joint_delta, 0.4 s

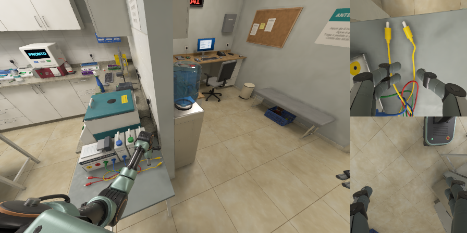R joints 16 93 108 -82 104 109, 395 -488 1301, 0 0 -100, 0 100 0, 126, tips 0 -75 146, 12 74 147, -12 74 147. L joints 15 8 82 4 -99 26, 494 302 910, -4 6 -100, -89 -46 1, 27, tips 0 23 145, 12 -21 146, -12 -21 147. Torso joints 883. Base. Head 15 40. Camera 136 21 1655, 74 20 -64, 26 -97 0

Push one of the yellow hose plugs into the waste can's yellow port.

R501499500500501500500 L507490492488532065499t500499500i500499501m500499500 B500500500
